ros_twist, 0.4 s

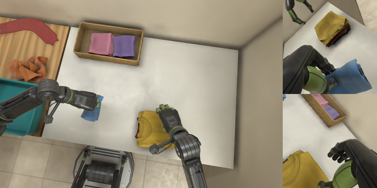R 480 -352 187, -4 6 -100, 91 40 -1, 60, tips 15 9 124, 21 84 125, 4 85 125, -12 85 122, -28 87 110. L 489 -25 166, -1 0 -100, 7 100 0, 9, tips 13 -28 125, 22 -52 126, 4 -51 127, -12 -48 121, -28 -49 110. Base. Camera 449 -267 897, 19 3 -98, 16 -99 0

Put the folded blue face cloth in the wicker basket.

right_twist: {linear: {x: 0.000, y: 0.000, z: 0.000}, angular: {x: 0.00, y: 0.00, z: 0.00}}
right_gripper: {position: 0.060}
right_thumb: {thumb_x: 0.000, thumb_y: 0.000, thumb_z: 0.000}
right_index: {index_x: 0.000, index_y: 0.000, index_z: 0.000}
right_middle: {middle_x: 0.000, middle_y: 0.000, middle_z: 0.000}
right_ring: {ring_x: 0.000, ring_y: 0.000, ring_z: 0.000}
right_little: {little_x: 0.000, little_y: 0.000, little_z: 0.000}
left_twist: {linear: {x: 0.116, y: 0.012, z: 0.044}, angular: {x: 0.00, y: 0.00, z: 0.15}}
left_gripper: {position: 0.000}
left_thumb: {thumb_x: 0.000, thumb_y: 0.000, thumb_z: 0.000}
left_index: {index_x: 0.000, index_y: 0.000, index_z: 0.000}
left_middle: {middle_x: 0.000, middle_y: 0.000, middle_z: 0.000}
left_ring: {ring_x: 0.000, ring_y: 0.000, ring_z: 0.000}
left_little: {little_x: 0.000, little_y: 0.000, little_z: 0.000}
cmd_vel: {linear: {x: 0.000, y: 0.000}, angular: {z: 0.000}}
